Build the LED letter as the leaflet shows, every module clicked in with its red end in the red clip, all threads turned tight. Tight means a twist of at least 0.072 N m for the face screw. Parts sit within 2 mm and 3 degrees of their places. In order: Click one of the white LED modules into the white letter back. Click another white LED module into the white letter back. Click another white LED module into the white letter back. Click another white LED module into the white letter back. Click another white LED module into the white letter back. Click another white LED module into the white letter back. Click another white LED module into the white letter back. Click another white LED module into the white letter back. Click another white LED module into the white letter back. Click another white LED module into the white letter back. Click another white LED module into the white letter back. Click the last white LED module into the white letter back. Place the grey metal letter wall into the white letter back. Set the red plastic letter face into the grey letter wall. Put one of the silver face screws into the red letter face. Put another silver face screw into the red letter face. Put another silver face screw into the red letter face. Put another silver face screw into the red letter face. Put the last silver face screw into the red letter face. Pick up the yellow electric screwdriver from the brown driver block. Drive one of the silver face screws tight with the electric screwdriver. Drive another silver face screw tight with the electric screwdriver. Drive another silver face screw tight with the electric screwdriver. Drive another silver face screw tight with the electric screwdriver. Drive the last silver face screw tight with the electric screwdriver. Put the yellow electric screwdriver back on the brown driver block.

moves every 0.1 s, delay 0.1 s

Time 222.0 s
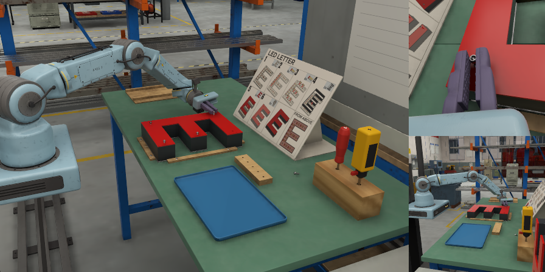C525 R511641598561519423421503439007e437584587

R500501500
R500502500
R499502500
R500501500500500500508
R500501500
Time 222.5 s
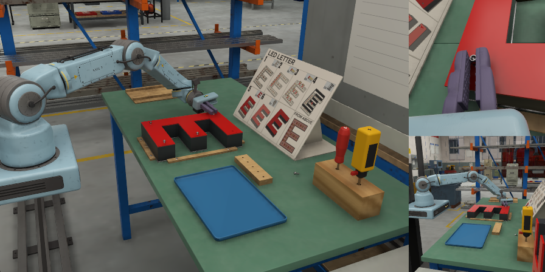C525 R511642598560519423421503439010e437584587

hold
hold
hold
R499499499
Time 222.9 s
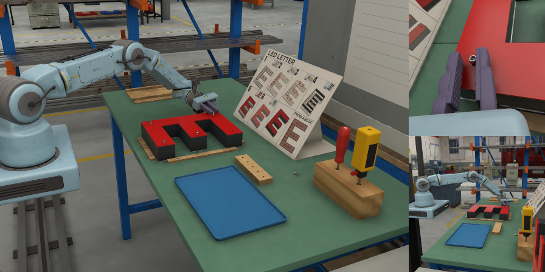C525 R511642598560519423421503439016e437584587

R498499499
R499498499
R499497500
R500494499
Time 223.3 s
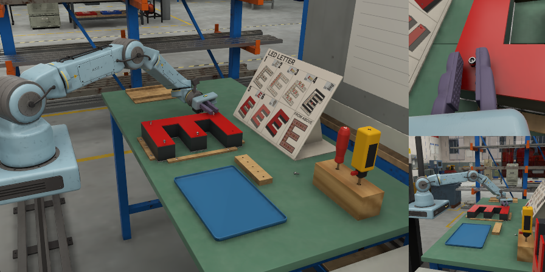C525 R511641598561519423421503439016e437582587

R499492499
R498491498
R497492498
hold
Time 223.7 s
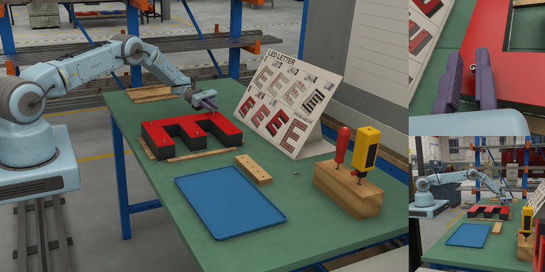C525 R510637597561519423421503439016e436578586

hold
R500500500
hold
R500498500
R500492500
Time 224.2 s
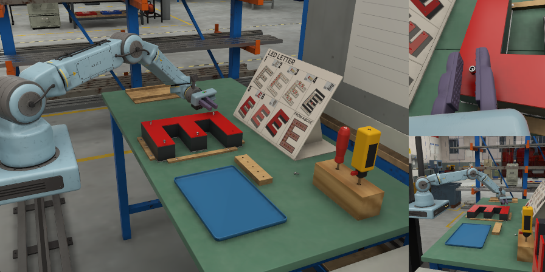C525 R510637597561519423421503439016e436578586

R500485500
R500483500
R500485500
R500491500
